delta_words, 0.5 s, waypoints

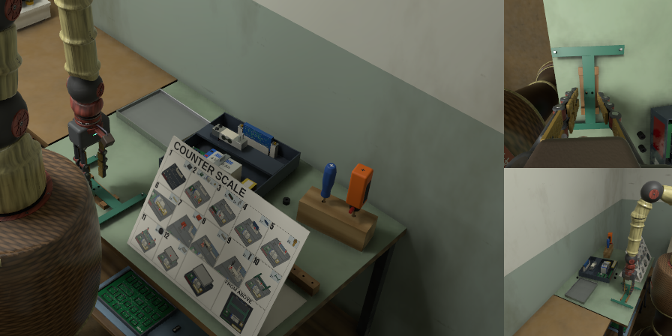R -309 1301 1421, 0 100 0, 70 0 71, 40. Base. Camera 1367, 5 66 75, 100 -8 0

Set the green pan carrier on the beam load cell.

R right 4 down 39 tipaway 0 B500500500
